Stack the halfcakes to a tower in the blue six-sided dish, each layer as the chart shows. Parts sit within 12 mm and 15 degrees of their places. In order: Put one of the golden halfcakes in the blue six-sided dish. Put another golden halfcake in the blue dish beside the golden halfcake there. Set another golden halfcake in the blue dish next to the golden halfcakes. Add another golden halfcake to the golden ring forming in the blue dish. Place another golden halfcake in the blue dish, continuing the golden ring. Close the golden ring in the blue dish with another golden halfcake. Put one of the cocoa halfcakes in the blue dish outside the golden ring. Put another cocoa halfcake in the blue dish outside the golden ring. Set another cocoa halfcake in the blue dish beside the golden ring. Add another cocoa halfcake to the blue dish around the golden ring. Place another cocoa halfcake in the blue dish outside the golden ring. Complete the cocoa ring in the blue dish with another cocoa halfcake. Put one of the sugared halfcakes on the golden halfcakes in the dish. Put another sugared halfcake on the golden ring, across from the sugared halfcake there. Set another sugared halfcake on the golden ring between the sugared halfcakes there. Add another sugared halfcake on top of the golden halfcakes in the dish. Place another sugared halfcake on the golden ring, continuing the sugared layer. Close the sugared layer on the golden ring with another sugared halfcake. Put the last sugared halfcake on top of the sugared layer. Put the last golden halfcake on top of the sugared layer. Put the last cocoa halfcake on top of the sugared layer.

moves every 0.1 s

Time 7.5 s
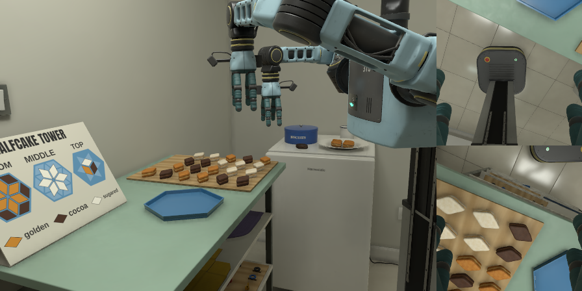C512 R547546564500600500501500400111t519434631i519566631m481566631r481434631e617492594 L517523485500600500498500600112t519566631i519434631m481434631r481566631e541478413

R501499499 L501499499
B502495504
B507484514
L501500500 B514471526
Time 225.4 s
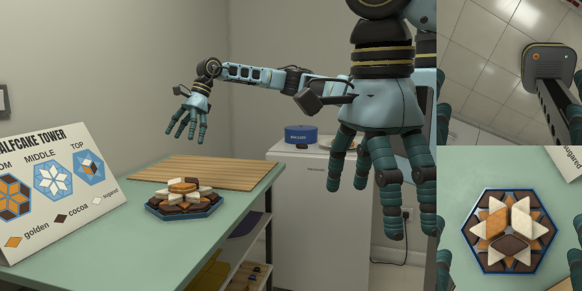C512 R473546517462588471440500580111t519434631i519566631m481566631r481434631e566514555 L543537344500600500488500599112t519566631i519434631m481434631r481566631e604513310

R497470496
R497483497
hold
R500497499
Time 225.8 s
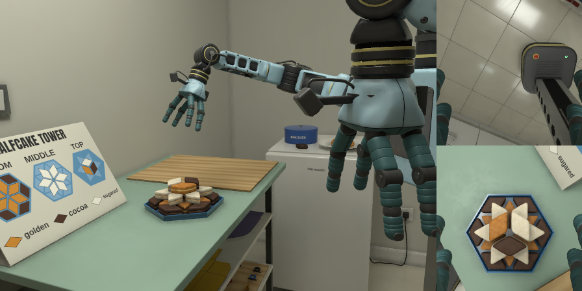C512 R472539516462588471440500580111t519434631i519566631m481566631r481434631e564511553 L543537344500600500488500599112t519566631i519434631m481434631r481566631e604513310

hold
hold
hold
hold
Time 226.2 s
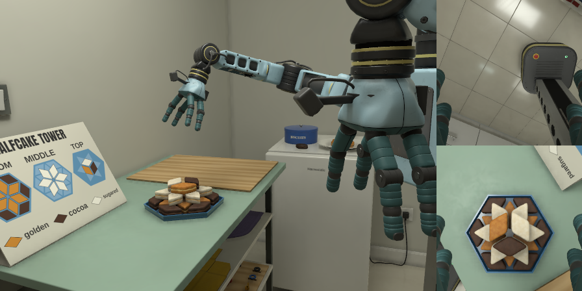C512 R472538516462588471440500580111t519434631i519566631m481566631r481434631e564511553 L543537344500600500488500599112t519566631i519434631m481434631r481566631e604513310

hold
R502500500
hold
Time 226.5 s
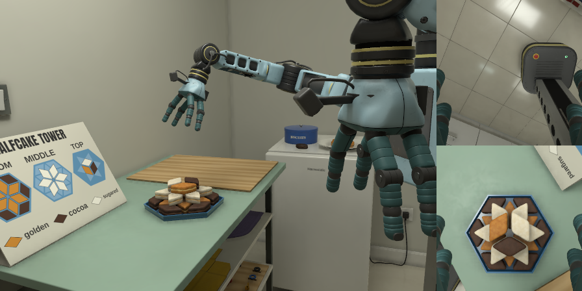C512 R472538516462588471440500580111t519434631i519566631m481566631r481434631e564511553 L543537344500600500488500599112t519566631i519434631m481434631r481566631e604513310

hold
hold
hold
hold
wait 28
done
